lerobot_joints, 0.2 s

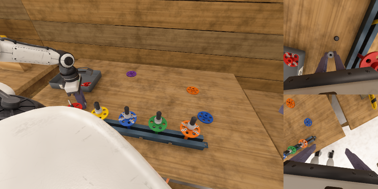R joints 117 15 -98 71 -65 98 -124, 503 -70 293, 0 0 -100, 0 -100 0, 128. L joints 55 114 -87 99 100 -59 136, 207 626 13, 0 0 -100, -45 -89 0, 25. Torso joints 338. Base. Head 49 42. Camera 125 63 514, 49 56 -67, 75 -66 0
{"right_j1.pos": 117.4, "right_j2.pos": 15.3, "right_j3.pos": -97.9, "right_j4.pos": 70.9, "right_j5.pos": -64.9, "right_j6.pos": 98.2, "right_j7.pos": -124.4, "right_grip.pos": 100, "left_j1.pos": 55.2, "left_j2.pos": 113.6, "left_j3.pos": -87.2, "left_j4.pos": 99.3, "left_j5.pos": 100.1, "left_j6.pos": -58.9, "left_j7.pos": 136.2, "left_grip.pos": 20, "t1.pos": 337.7, "forward.pos": 0.0, "left.pos": 0.0, "turn_left.pos": 0.0, "pan.pos": 49.0, "tilt.pos": 42.0}

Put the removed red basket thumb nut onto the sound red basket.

{"right_j1.pos": 117.4, "right_j2.pos": 15.4, "right_j3.pos": -97.9, "right_j4.pos": 71.1, "right_j5.pos": -64.9, "right_j6.pos": 98.2, "right_j7.pos": -124.3, "right_grip.pos": 100, "left_j1.pos": 55.3, "left_j2.pos": 114.9, "left_j3.pos": -85.1, "left_j4.pos": 100.2, "left_j5.pos": 100.5, "left_j6.pos": -61.1, "left_j7.pos": 137.3, "left_grip.pos": 0, "t1.pos": 337.8, "forward.pos": 0.0, "left.pos": 0.0, "turn_left.pos": 0.0, "pan.pos": 48.9, "tilt.pos": 42.0}
